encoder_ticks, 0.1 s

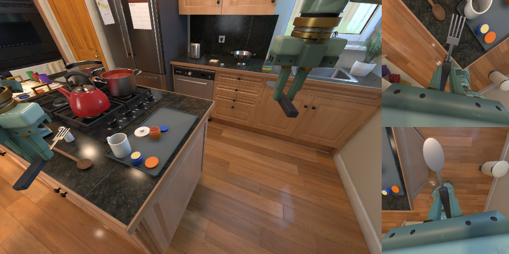R joints 148 52 -118 102 -100 123 -158, 411 -293 348, -1 0 -100, -35 -94 1, 19. L joints 142 57 -125 113 147 -105 81, 410 292 250, 0 0 -100, 1 -100 0, 19. Torso joints 372. Base. Head -10 39. Camera 139 -16 505, 77 -13 -63, -17 -98 0
3730,2642,703,3210,906,3451,253,19,3660,2695,629,3337,3720,856,2974,19,372,0,0,2048,1934,2492

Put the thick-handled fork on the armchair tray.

3730,2640,703,3210,907,3451,254,0,3661,2697,629,3337,3721,856,2974,0,372,-10,33,2014,1935,2492
